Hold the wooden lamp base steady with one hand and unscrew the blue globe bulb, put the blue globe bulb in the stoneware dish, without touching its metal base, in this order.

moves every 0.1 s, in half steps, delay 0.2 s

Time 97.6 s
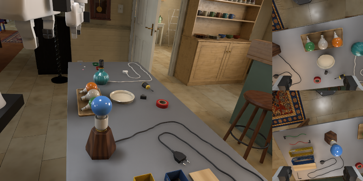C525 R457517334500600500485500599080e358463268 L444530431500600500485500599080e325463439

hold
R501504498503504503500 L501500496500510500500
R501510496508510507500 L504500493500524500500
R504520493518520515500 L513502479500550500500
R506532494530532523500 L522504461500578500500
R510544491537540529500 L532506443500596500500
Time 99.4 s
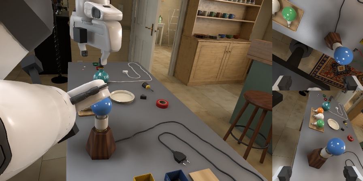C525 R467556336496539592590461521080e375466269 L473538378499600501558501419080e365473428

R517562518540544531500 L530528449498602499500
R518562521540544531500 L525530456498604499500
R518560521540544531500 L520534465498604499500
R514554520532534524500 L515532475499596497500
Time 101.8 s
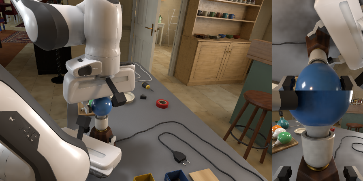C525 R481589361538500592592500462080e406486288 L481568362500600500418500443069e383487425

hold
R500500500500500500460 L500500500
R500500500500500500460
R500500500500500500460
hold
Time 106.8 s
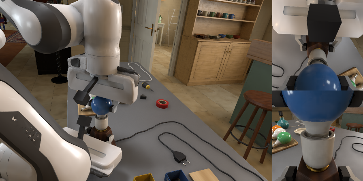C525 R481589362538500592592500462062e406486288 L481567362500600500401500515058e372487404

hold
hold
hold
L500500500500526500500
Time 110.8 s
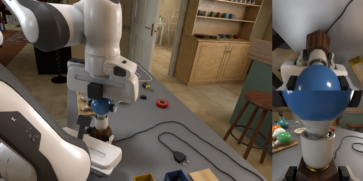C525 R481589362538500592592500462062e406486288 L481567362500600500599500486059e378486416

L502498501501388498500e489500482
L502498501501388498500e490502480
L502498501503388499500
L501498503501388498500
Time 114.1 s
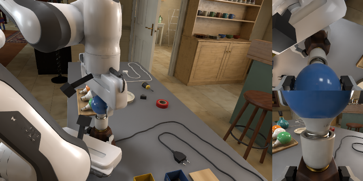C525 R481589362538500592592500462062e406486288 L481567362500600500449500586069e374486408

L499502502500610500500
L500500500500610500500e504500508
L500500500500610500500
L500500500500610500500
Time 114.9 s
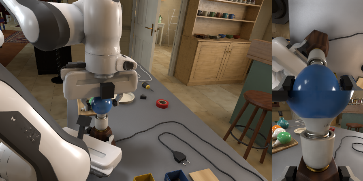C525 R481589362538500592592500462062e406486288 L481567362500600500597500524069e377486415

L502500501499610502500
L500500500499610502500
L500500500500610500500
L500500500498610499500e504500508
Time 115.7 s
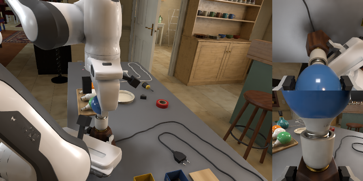C525 R481589362538500592592500462062e406486288 L481566362500600500531500405069e380486419

hold
L499500502500498500495
hold
L500500500500500500495
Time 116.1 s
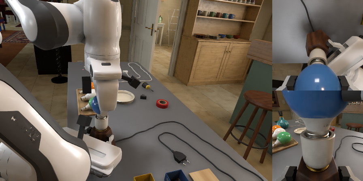C525 R481589362538500592592500462062e406486288 L481566362500600500531500405059e380486419

L500500500500474500500
L500500500500426500500
L500500500500394500500
L500500500500388500500
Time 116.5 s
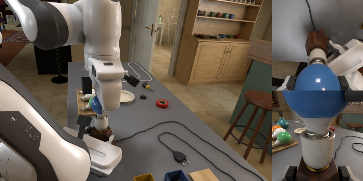C525 R481589362538500592592500462062e406486288 L481566362500600500548500412059e379486419

L500500500500388500500
L500500500500388500500
L500500500500388500500
L502500501500388500500
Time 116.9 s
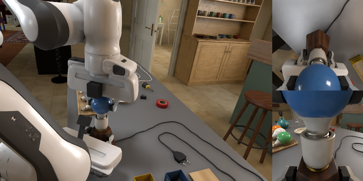C525 R481589362538500592592500462062e406486288 L481566362500600500598500482059e378486416

L502500501500388500500
L500500500500388500500
L500500500501388498500
L500500500500388500500e490502480
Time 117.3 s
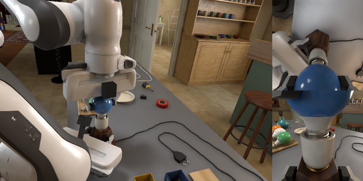C525 R481589362538500592592500462062e406486288 L481566362500600500568501574059e376486413

L501500503500388500500
L500500500502388501500
L502500501502388501500
L500500500502388501500
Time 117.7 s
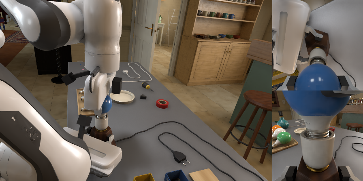C525 R481589362538500592592500462062e406486288 L481566362500600499496501600059e375486410

L499500502500388500500
L499500502500388500500
L502498501502388501500
L502496501502388501500
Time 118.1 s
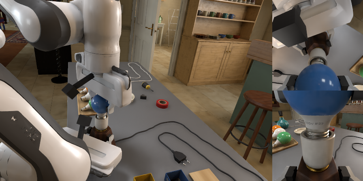C525 R481589362538500592592500462062e406486288 L481566362500600499419501559059e373486407

L500494500500416500500
L500496500500464500500
L500500500500494500500
hold
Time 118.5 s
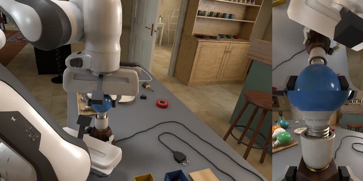C525 R481589362538500592592500462062e406486288 L481565362500600500400500491059e372487404

hold
L500488500
R500500500500500500518 L500476500
L500464500
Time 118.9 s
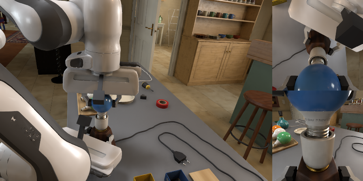C525 R481589362538500592592500462062e406486288 L481565362500600500400500491059e372487404

L499458502
L502458518500504500500
L506466540500508500500
L508480570493510502500e493480527
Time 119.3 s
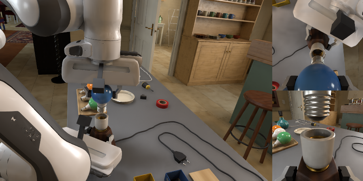C525 R481589362538500592592500462080e406486288 L481556364500600500400500493059e370484407

L510490594482510502500e493476540
L512502608475508504500
L512508608475506504500
L511512605475506504500
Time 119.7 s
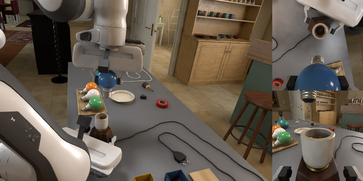C525 R481589362538500592592500462080e406486288 L484553383498599489400498501059e369480415

R501500498 L510514607476506502500
R497494491 L512520609476504502500
R492486480 L513524606476504502500
R484476461 L513530606476506502500
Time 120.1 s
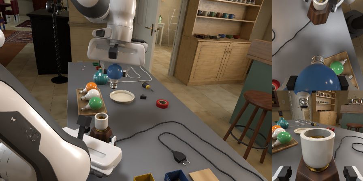C525 R481589361538500592592500462080e406486288 L486556404495596473400497506059e371478422

R477472444 L511534605477506501500
R474472434 L510540601477504501500
R472476438 L512548597474504502500
R482482454 L509560592472506501500
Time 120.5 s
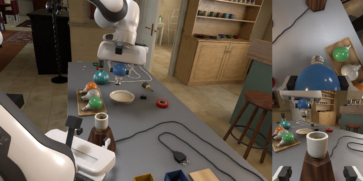C525 R476583349539500592592500461080e400479281 L489564430492589454401498512059e380483433

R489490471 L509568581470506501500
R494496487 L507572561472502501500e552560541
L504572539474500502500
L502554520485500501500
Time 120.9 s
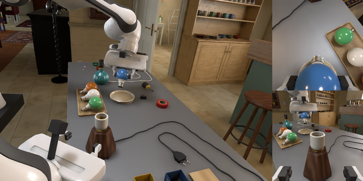C525 R473580342539500592592500461080e396476278 L491577446489578439401499517059e389491441

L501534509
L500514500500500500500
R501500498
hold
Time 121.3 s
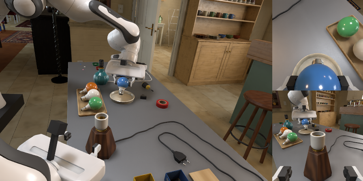C525 R473580342538500592592500462080e396476278 L491587450489572431401500517059e396501446

hold
L500506494
L500514487
L501524485
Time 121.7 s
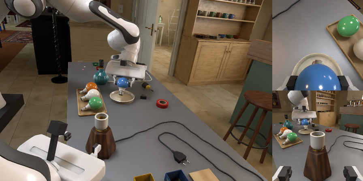C525 R473580342538500592592500462080e396476278 L491587450489572431401500517059e396501446

L501528492
L499524496
L500514500
L502510507
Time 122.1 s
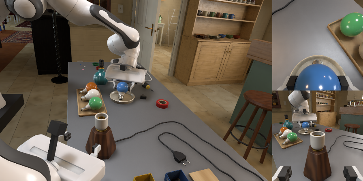C525 R473580342538500592592500462080e396476278 L491593448488572431401500517059e397502445

L503512516
L502512518
L502512518
L501514515
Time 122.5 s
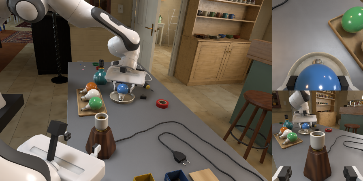C525 R473580342538500592592500462080e396476278 L492595450488572431401500517059e398504446

L501516515
L502518513
L502518511
L501518509
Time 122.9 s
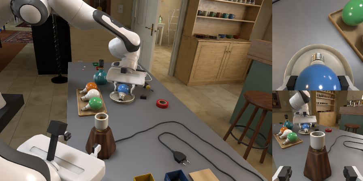C525 R473580342538500592592500462080e396476278 L492598454489572431401501517059e399506448

L502518507
L501514504
hold
hold
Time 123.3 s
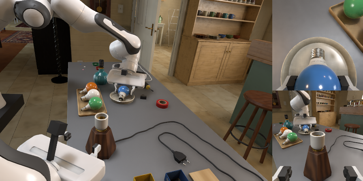C525 R473580342538500592592500462080e396476278 L493601456488571431401500517059e400510450

L500504500500500500519
hold
hold
hold
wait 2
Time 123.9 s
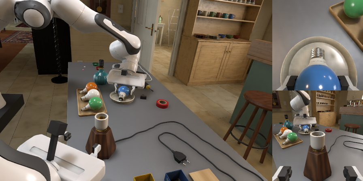C525 R473580342538500592592500462080e396476278 L493601456488572431401500517065e400510450

L499490502
L498478506
L497454509
L493428515
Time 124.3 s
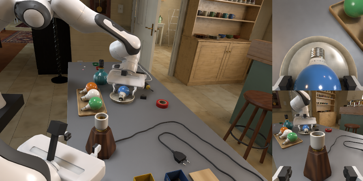C525 R473580342538500592592500462080e396476278 L493601456488572431401500517078e400509450

L486412516
L478410514
L478424508e473460491
L484448503
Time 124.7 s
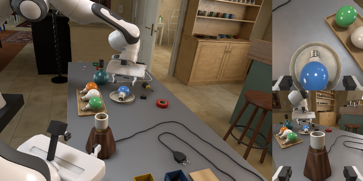C525 R473580342538500592592500462080e396476278 L490584459489572431401501517078e394499451

L492474499
hold
L500498500
hold
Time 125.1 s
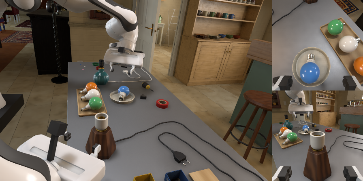C525 R473580342538500592592500462080e396476278 L487574460489572431401501517078e391495449

hold
hold
hold
hold
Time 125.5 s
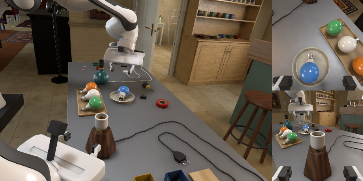C525 R473580342538500592592500462080e396476278 L487574460489572431401500517078e391495449

hold
hold
hold
hold
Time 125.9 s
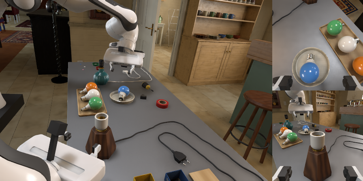C525 R473580342538500592592500462080e396476278 L487574460488572431401500517078e392495449

hold
hold
hold
hold
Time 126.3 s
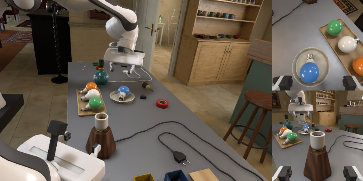C525 R473580342538500592592500462080e396476278 L487574460488572431401500517078e392495449

done
